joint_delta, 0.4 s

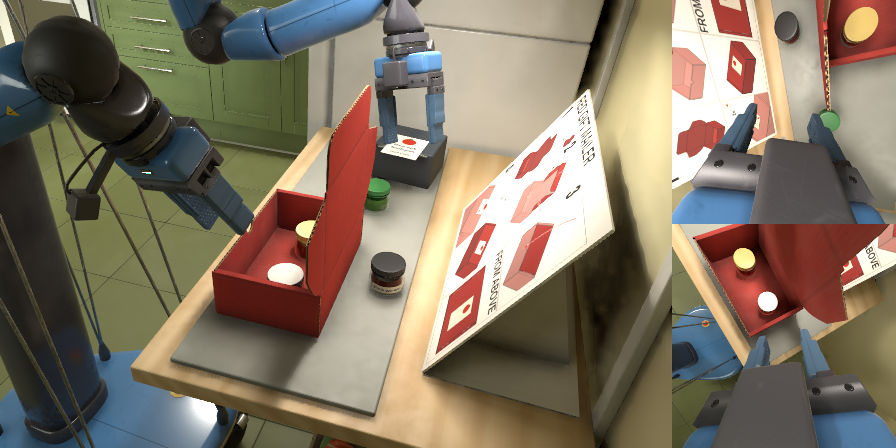R joints -1 -13 130 23 -93 -72, 417 -123 203, 37 39 -84, 93 -25 28, 45. L joints 8 14 101 17 -102 -112, 556 222 188, 25 -25 -93, -90 29 -32, 74. Torso joints 795. Base. Camera 703 -573 547, -26 79 -56, 94 34 4

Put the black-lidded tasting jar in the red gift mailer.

R593644356602398515494 L454623171610552545500 B500500500
